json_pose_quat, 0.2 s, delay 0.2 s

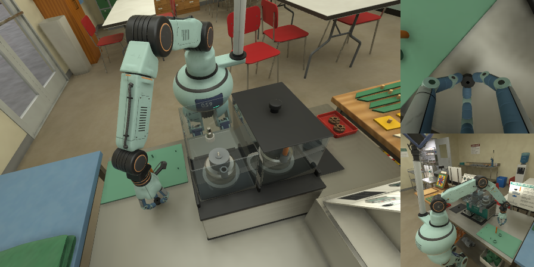R 484 -319 753, 0 0 -100, 97 25 0, 21, tips 0 -18 146, 17 10 146, -16 8 146. Base. Camera 868 -132 1418, -71 5 -70, 21 97 -15
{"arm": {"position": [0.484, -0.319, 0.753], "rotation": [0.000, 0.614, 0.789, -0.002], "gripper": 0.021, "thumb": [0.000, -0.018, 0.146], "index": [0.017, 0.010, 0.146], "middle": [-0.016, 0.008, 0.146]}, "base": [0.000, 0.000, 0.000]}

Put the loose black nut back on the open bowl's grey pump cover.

{"arm": {"position": [0.488, -0.301, 0.846], "rotation": [-0.001, 0.442, 0.897, -0.002], "gripper": 0.006, "thumb": [0.000, -0.007, 0.140], "index": [0.001, 0.000, 0.138], "middle": [0.001, -0.001, 0.137]}}
